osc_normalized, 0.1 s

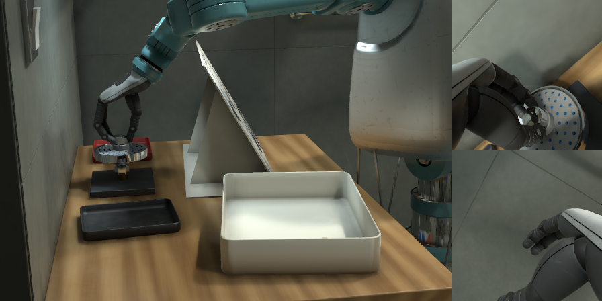R 401 -229 50, 54 2 -84, 78 -38 50, 70, tips 15 4 125, 21 89 125, 4 90 125. L 413 541 109, -1 0 -100, -52 -86 0, 21, tips 15 -29 124, 22 -65 125, 4 -64 125. Base. Camera -837 1308 465, 74 -62 -26, -65 -76 -2

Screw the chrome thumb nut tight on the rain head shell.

[0.000, 0.000, 0.000, 0.000, 0.000, 0.000, -0.45, 0.000, 0.000, 0.000, 0.000, 0.000, 0.000, 0.000, 0.000, 0.000, 0.000, 0.000, 0.000, -0.002, -0.002, -0.272, 0.87, 0.000, 0.000, 0.000, 0.000, 0.000, 0.000, 0.000, 0.000, 0.000, 0.000, 0.000, 0.000]
